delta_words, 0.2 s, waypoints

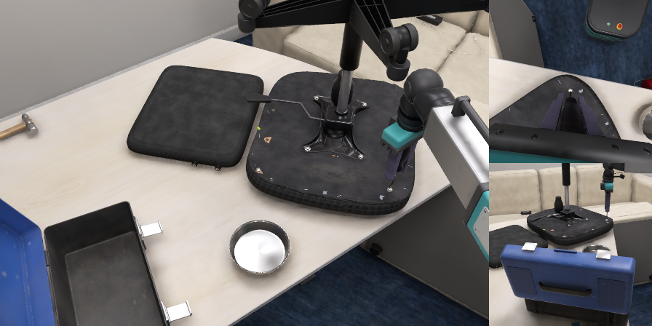R 341 920 750, 0 100 0, -81 0 -59, 32. Camera 1070, -3 76 65, 100 3 0

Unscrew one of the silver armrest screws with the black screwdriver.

R right 0 cw 23 close 32
